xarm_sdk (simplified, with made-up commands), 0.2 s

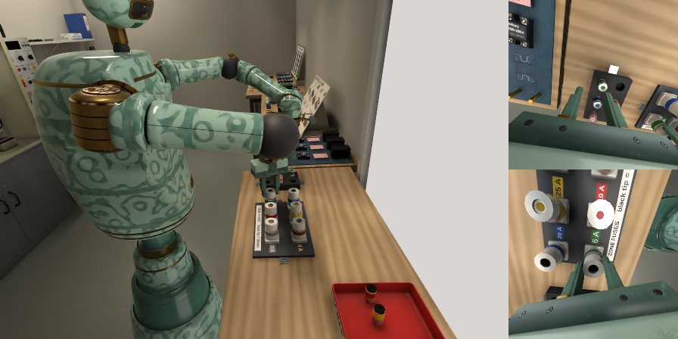R 395 0 75, 0 0 -100, -99 -14 0, 33. L 530 200 106, 0 0 -100, -21 -98 0, 38. Base. Camera 234 -763 563, 13 88 -46, 98 -18 -6
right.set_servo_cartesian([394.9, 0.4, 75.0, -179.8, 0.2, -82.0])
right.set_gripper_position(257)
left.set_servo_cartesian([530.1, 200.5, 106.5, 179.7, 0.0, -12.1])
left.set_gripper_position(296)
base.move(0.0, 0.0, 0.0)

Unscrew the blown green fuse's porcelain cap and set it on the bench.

right.set_servo_cartesian([394.3, 0.9, 74.4, -179.5, -0.2, -54.5])
right.set_gripper_position(3)
left.set_servo_cartesian([529.9, 200.5, 106.5, 179.7, 0.0, -12.1])
base.move(0.2, 0.0, 0.0)
